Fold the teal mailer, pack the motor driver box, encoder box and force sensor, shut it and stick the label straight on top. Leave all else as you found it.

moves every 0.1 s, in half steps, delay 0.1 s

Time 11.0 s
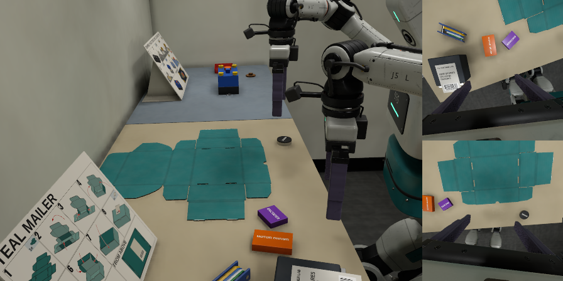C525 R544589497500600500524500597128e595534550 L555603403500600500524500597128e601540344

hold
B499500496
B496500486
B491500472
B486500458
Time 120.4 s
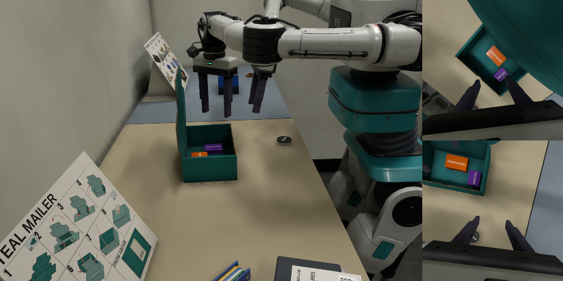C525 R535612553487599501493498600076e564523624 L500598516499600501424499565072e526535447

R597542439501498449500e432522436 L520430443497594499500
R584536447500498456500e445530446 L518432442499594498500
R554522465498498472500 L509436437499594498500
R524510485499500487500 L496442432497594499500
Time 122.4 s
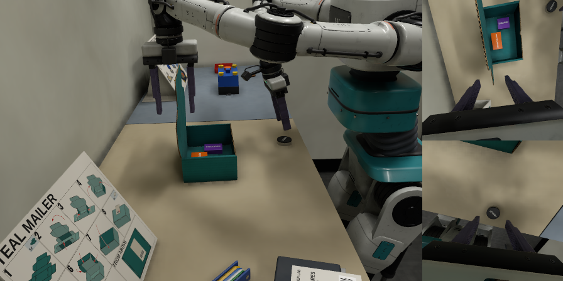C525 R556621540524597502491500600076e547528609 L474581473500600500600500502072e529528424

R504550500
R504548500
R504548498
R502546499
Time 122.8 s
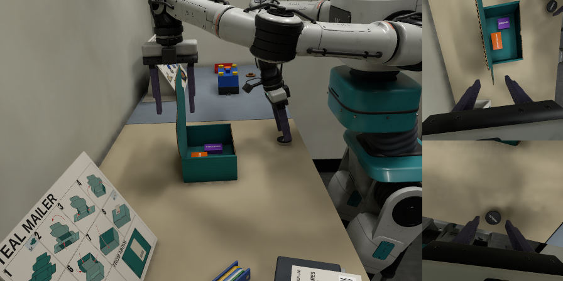C525 R557632540524597502491500600076e545534607 L474581473500600500600500502072e529528424

R503528501e497510497
hold
L500500500
hold
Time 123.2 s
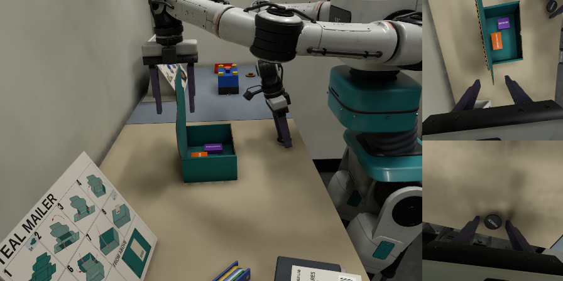C525 R558637540524597502491500600076e544538606 L474581473500600500600500502072e529528424

hold
hold
hold
R499498498
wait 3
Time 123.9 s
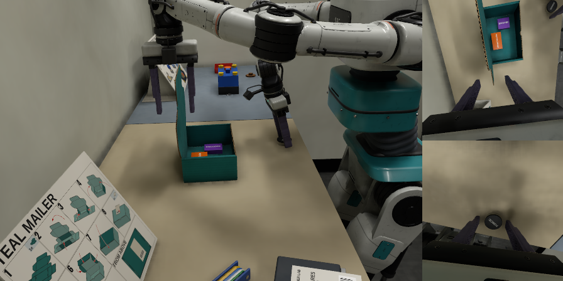C525 R558637540524597502491500600076e544537606 L474581473500600500600500502072e529528424

R500500500500500500469
hold
hold
hold
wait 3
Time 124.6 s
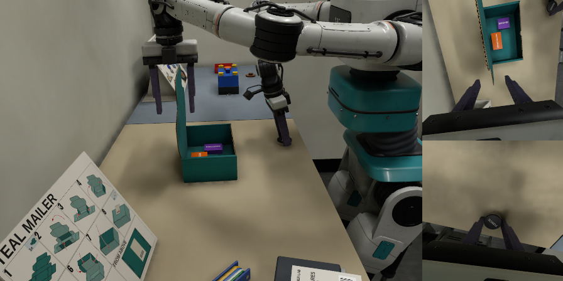C525 R558637540524597502491500600050e544537606 L474581473500600500600500502072e529528424

R500500500500500500493
R501488502500500500504
R501468502
R498454501
R500448500
R479452483500512500500
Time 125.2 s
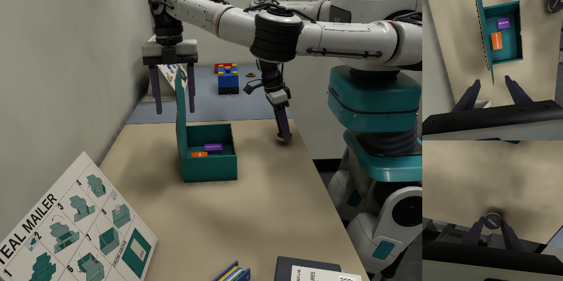C525 R557631540524597502491500600049e545534607 L474581473500600500600500502072e529528424

R444460453502536504500
R417466432502552504500e474478452
R407466425500556504500 Le502494499
R407464425500556504500
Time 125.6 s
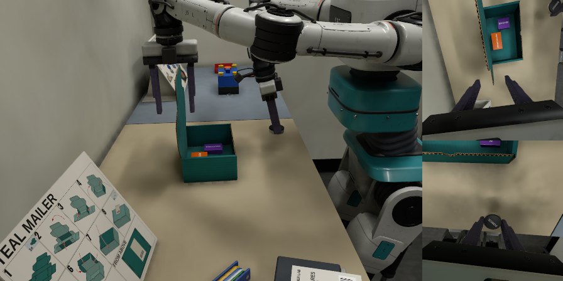C525 R547622531522598498514499599049e543529602 L474581473500600500600500502072e529528424

R407466425500556504500
R407468425497556503500
R407466425496556502500
R407468425496556502500
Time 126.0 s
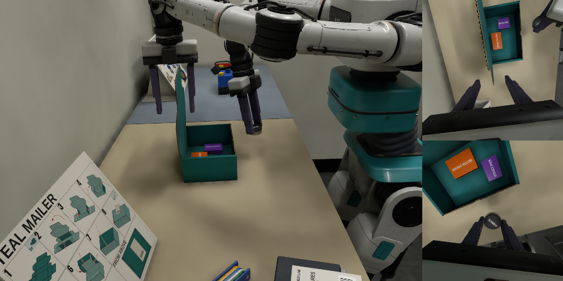C525 R526614515517598489554500584049e537526591 L474581473500600500600500502072e529527424

R407474425496556500500
R412488430495554498500
R419512437495550498500
R442522454497538499500
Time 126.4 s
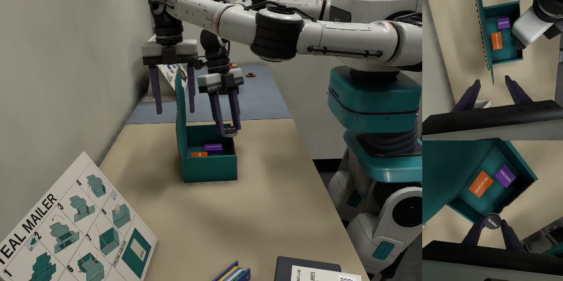C525 R507608499513597481584500554049e533527576 L474581473500600500600500502072e529527424

R470518476498520501500
R489510494
hold
hold
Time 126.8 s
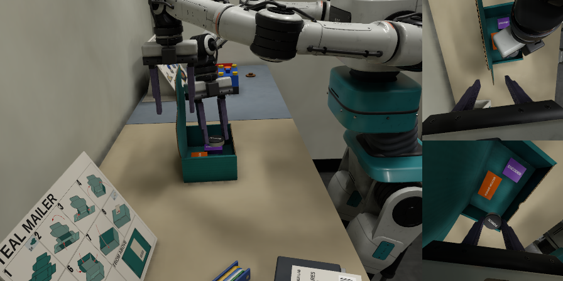C525 R499612492510597477592500538049e532531569 L474581473500600500600500502072e529527424

R500500500
hold
R500520500
R500560500e498522490
R500590500e498542490
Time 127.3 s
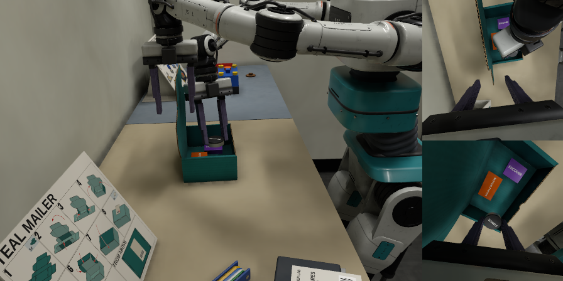C525 R498614492509597477592500539049e532532569 L474581473500600500600500502072e529527424

R502596499
R500578500
R500550500
R500522500
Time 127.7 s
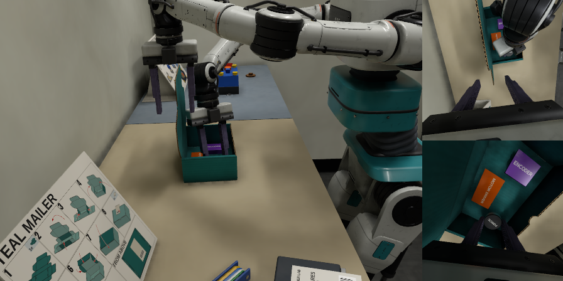C525 R499633492510597477592500539049e532542566 L474581473500600500600500502072e529527424

R500506500
hold
hold
hold
R500500500500500500513 L500500500500500500468
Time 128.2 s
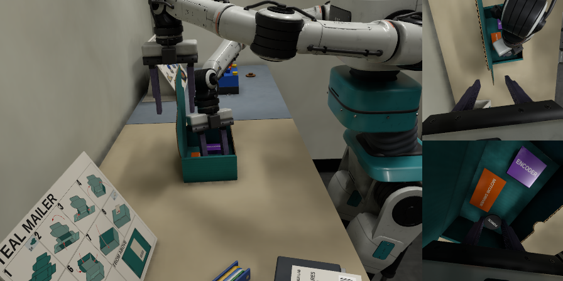C525 R499636492509597477592500539049e532544566 L474581473500600500600500502072e529527424

hold
hold
hold
hold
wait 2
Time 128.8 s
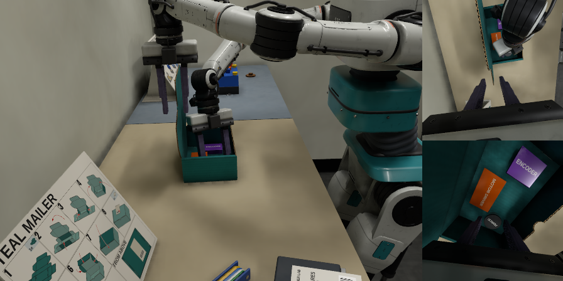C525 R499636492509597477592500539062e532544566 L474581473500600500600500502040e529527424

hold
R500476500
R500436500
R500406500
R501400502
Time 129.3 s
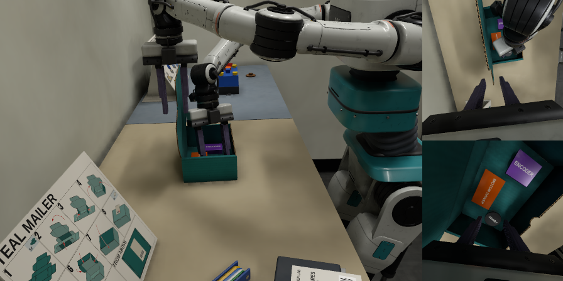C525 R498629492509597477592500538062e532540567 L474581473500600500600500502040e529527424

R506402517502504499500
R518404545506508499500e513430543
R524404564509512500500e520424555
R527406571511514500500e528428558
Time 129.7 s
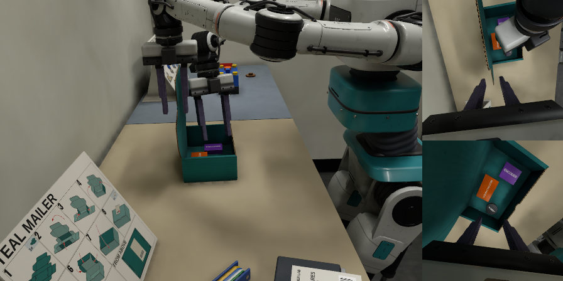C525 R500607497508597479593500536062e533526574 L474581473500600500600500502040e529527424

R526406572511514500500
R524408573511514500500
R511414578511514500500
R490424586511514500500
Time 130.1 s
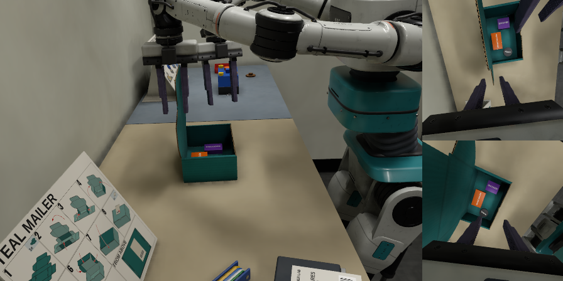C525 R505587512505599485597499525062e540512587 L474581473500600500600500502040e529527424

R460446588509514500500
R431476586509514500500
R413504579511514500500e491508489
R402520570512514501500e481514473
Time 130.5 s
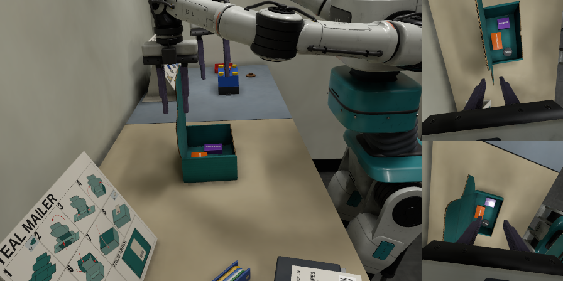C525 R498575531503600491599499515062e545507594 L474581473500600500600500502040e529527424

R403526561511514504500e476522467
R411528555509512505500e475528463 L500500500
R431522542506510504500e481522467
R461512522e488512479
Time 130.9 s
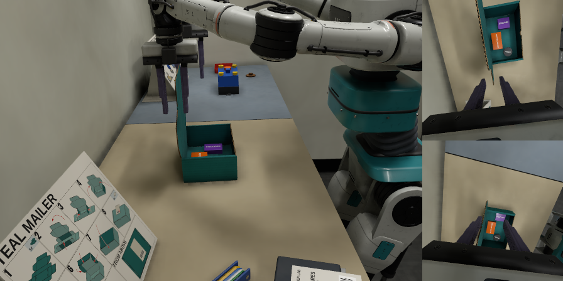C525 R478579545501600497600499504062e540512587 L474581473500600500600500502040e529527424

R484504507503502503500e496504491
hold
hold
hold
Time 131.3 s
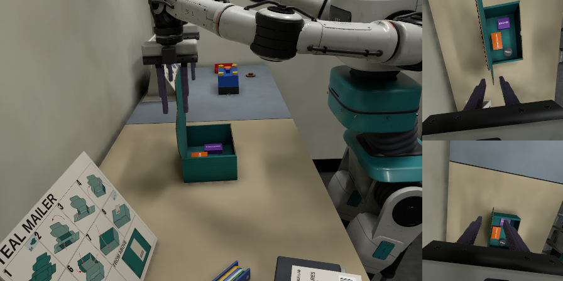C525 R473580548500600500600500502062e539514584 L474581473500600500600500502040e529527424

hold
R497524499499500498462 L497522499499502498484
R496548500 L496546500501504497500
R497558499501500497500 L497558499
R500550500 L500552500
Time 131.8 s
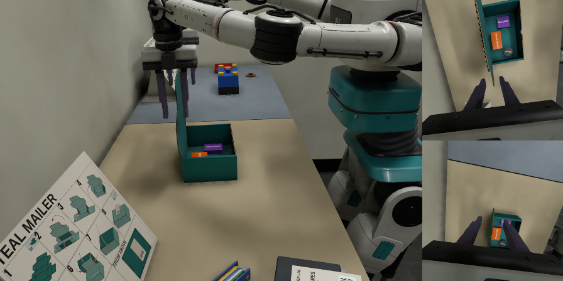C525 R472586548501600499600499502062e538516584 L474586473501600500600499500040e529530424

R502530499 L503530501500500500500
L500510500
hold
hold
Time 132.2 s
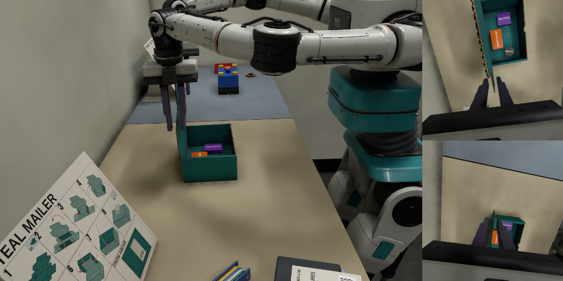C525 R472593548502600500600498502024e537519584 L474593473501600500600499500024e529533423

hold
R500500500
hold
hold
R500500500500500500476 L500500500500500500476
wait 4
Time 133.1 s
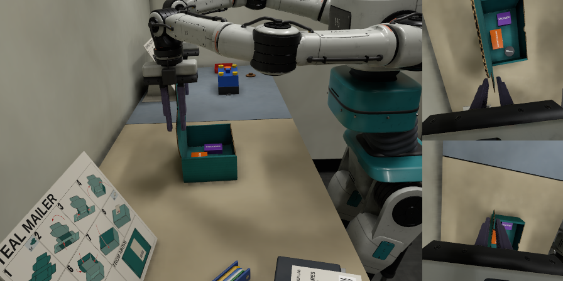C525 R472593548501600500600499502005e537519584 L474593473501600500600499500024e529533423

hold
hold
hold
R506500499500518500500 L507500501498482501500
R519500498499550503500 L519500503499448503500
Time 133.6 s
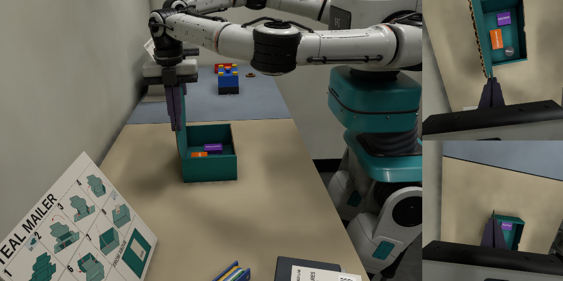C525 R472593548502600500600498502002e537519584 L474593473501600500600499500002e529533423

R528500494500574504500 L527500507499424503500
R528500490498582501500 L529500511500418500500e503494488
R524500485499582498500 L526500515499416498500
R522500481499582498500e506478495 L522500519499416498500
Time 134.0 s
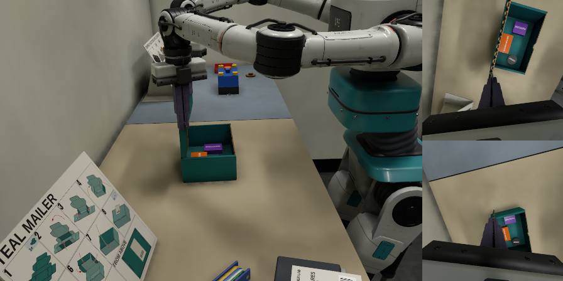C525 R477593547499600500589501455002e539516589 L479593474499600500588501547002e530533419

R521500478499582498500 L519500522499416498500
R517500475499582498500 L516500526499416498500
R512500473499582498500 L512500527502416499500e497494512
R507500473499582498500 L509500529502418499500
